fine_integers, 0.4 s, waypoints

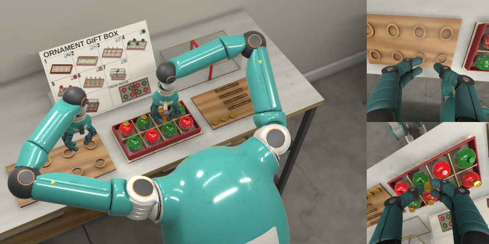R 411 -11 126, 1 1 -100, 40 92 2, 11, tips 0 -16 146, 12 13 146, -12 12 146. L 430 300 132, 1 4 -100, 0 -100 -4, 23, tips 0 21 145, 12 -19 146, -12 -19 147. Base. Camera -585 524 1543, 53 -33 -79, -47 -88 5
41085,-1139,12555,6448,30707,234,1133,0,-1592,14555,1151,1285,14641,-1151,1218,14649,43031,30038,13225,-31032,9,-102,2250,0,2056,14543,1151,-1909,14635,-1152,-1899,14651,0,0,0

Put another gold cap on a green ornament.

41965,8339,12807,1632,31394,311,0,0,-513,14109,1152,655,14362,-1152,604,14434,43016,30049,13242,-31045,8,-104,2247,0,2066,14541,1152,-1892,14636,-1151,-1939,14654,-11,13,0
